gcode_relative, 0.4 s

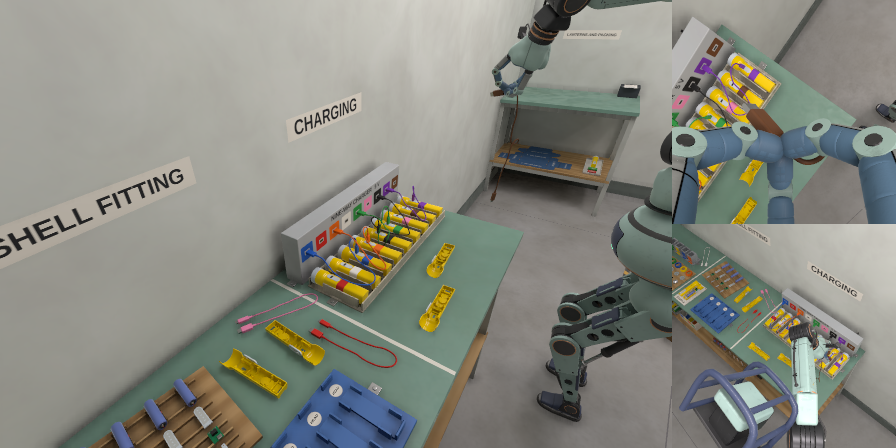R 435 219 456, 37 -26 -89, -93 -13 -35, 0, tips 0 -9 131, 8 1 133, -8 1 133. Base. Camera 207 1292 679, 52 -67 -53, -80 -59 -4

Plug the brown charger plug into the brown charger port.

G91 G1 X0.0 Y0.0 Z0.0 A0.0 B0.0 C0.0 S0.0
